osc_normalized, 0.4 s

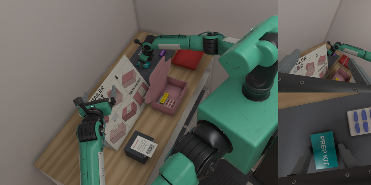R 834 -163 25, 31 11 -94, 32 -95 -1, 62. L 519 299 446, 71 -67 -21, -64 -75 18, 110. Base. Camera -123 524 1232, 52 -33 -79, -67 -73 -14

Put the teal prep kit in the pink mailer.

[0.004, 0.005, -0.005, 0.012, 0.002, 0.000, -0.02, 0.000, 0.000, 0.000, 0.000, 0.000, 0.000, -1.00, 0.000, 0.000, 0.000]
